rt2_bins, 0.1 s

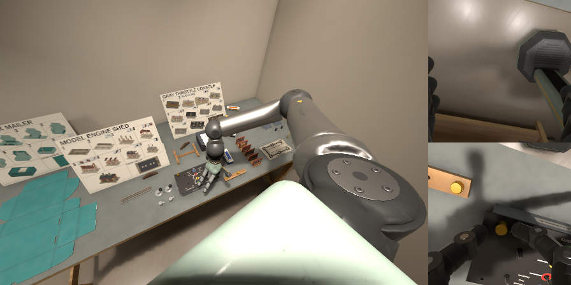R 416 -258 60, 0 -1 -100, -22 98 -1, 24, tips 0 -22 145, 23 103 129, 0 20 146, -23 98 133. L 318 483 384, 0 0 -100, 0 -100 0, 126, tips 0 76 145, 23 -74 147, 0 -74 147, -23 -74 147. Base. Head -34 49. Camera 118 -44 742, 54 -37 -75, -57 -82 0

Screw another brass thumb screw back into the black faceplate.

0 126 124 133 128 128 151 205 128 128 128 128 128 128 128 128 128 128 128 128 128 128 128 128 128 128 0 128 128 128 128 128 128 128 128 128 128 128 128 128 128 128 128 128
